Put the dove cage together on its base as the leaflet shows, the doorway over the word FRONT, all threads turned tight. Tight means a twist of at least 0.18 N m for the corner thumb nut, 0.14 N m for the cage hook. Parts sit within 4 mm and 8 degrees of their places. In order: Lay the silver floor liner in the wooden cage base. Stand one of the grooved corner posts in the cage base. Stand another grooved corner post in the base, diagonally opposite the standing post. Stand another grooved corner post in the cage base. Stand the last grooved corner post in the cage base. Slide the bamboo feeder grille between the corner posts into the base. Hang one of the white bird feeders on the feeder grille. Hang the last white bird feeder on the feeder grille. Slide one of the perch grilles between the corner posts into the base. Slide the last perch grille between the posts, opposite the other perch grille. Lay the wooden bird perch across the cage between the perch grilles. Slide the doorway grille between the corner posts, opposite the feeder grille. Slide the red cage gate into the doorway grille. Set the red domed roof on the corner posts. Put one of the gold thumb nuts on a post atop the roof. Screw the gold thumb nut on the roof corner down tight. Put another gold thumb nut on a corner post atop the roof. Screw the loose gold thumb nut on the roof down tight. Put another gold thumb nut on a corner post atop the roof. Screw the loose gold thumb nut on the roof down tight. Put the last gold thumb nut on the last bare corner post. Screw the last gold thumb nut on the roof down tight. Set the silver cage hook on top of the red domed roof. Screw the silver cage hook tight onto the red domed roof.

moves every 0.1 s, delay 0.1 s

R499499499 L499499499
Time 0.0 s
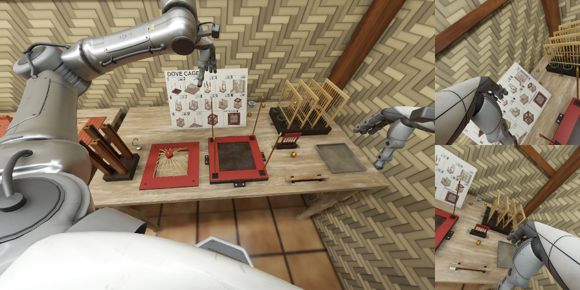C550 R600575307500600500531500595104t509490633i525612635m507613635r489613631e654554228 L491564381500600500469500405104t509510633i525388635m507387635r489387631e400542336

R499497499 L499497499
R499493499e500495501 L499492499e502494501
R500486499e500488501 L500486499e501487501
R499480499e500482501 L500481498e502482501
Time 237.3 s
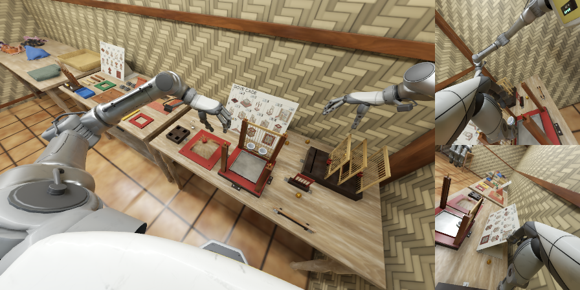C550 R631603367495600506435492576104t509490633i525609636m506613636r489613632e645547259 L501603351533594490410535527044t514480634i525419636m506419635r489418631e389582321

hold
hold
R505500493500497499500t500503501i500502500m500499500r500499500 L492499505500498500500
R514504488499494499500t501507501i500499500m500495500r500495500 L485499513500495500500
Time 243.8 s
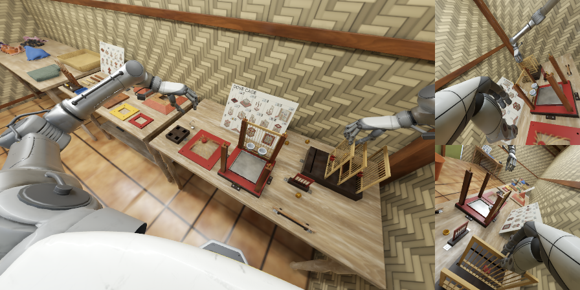C550 R651621351500600501416499555001t517542635i525559636m505559635r489580632e644557259 L466603385534594505407535488044t514480634i525419636m506419635r489418631e375575311

R500458499e500479502
R499453499e499478503
R499449498e498477503
R499445499
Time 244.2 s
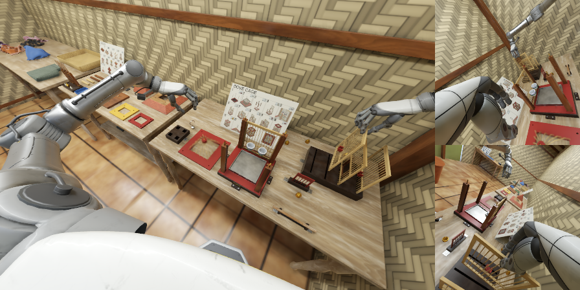C550 R651602351500600501416499555001t517541635i525559636m505558634r489580632e645548258 L466603385534594505407535488044t514480634i525419636m506419635r489418631e375575311

R500447498
R500450499
R499454499
R499464499
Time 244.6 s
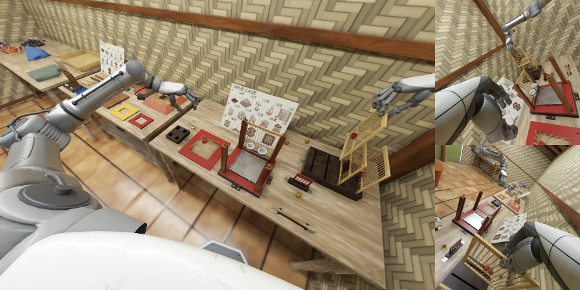C550 R651580351500600501416499555001t517541635i525559636m505558634r489580632e644538258 L466603385534594505407535488044t514480634i525419636m506419635r489418631e375575311

R499474499
R499487499
hold
R500499498
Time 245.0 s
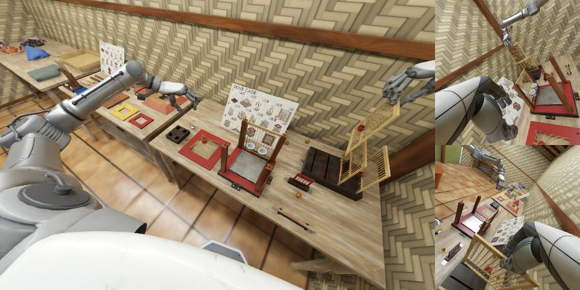C550 R651571351499600500416499555001t517541635i525559636m505558634r489580632e643534260 L466603385534594505407535488044t514480634i525419636m506419635r489418631e375575311

R500499498
hold
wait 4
R499500498
hold
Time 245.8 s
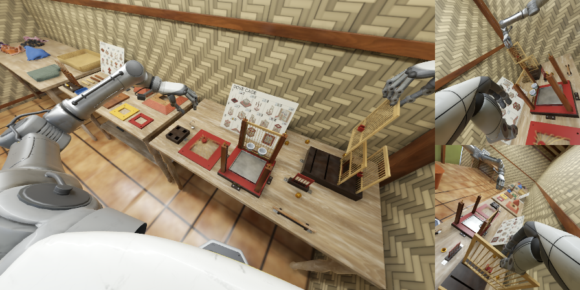C550 R651571351499600500416499555001t517541635i525559636m505558634r489580632e643534260 L466603385534594505407535488044t514480634i525419636m506419635r489418631e375575311

hold
hold
R489496497e500496499
R478494495
R467491493500499499500
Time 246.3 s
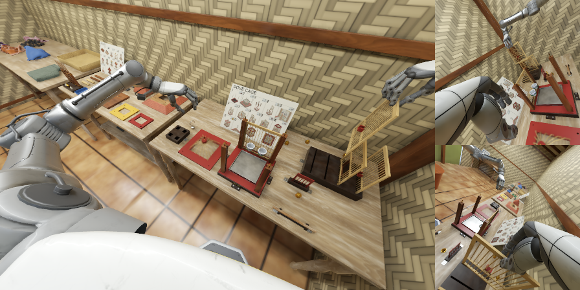C550 R649571351499600500416499555001t517541635i525559636m505558634r489580632e643533259 L466603385534594505407535488044t514480634i525419636m506419635r489418631e375575311

R458489492500498499500
R453489491
R451489492500499500500e502493493
R451488492500498500500e500491496
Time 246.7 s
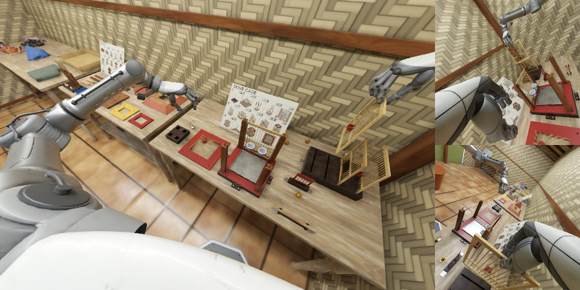C550 R633567348501600500415501553001t517541635i525559636m505558634r489580632e646531252 L466603385534594505407535488044t514480634i525419636m506419635r489418631e375575311

R451488492500498500500e498491500
R451488491500498500500
R450487491
R451488491499499500500
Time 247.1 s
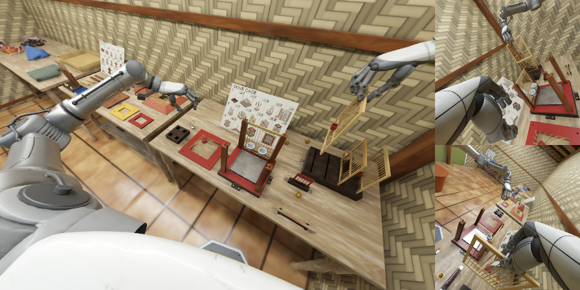C550 R611562345503600500414502551001t517541635i525559636m505558634r489580632e646526250 L466603385534594505407535488044t514480634i525419636m506419635r489418631e375575311

R451488492499498500500
R451489492500498500500e493491512
R451488492500498500500e492490512
R451488491e490490515
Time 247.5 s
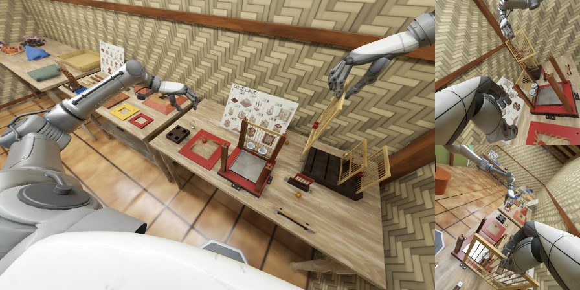C550 R590558342504600499413504549001t517541635i525559636m505558634r489580632e644523253 L466603385534594505407535488044t514480634i525419636m506419635r489418631e375575311

R452489491500499500500
R454492491500498499500
R459497492
R472511494
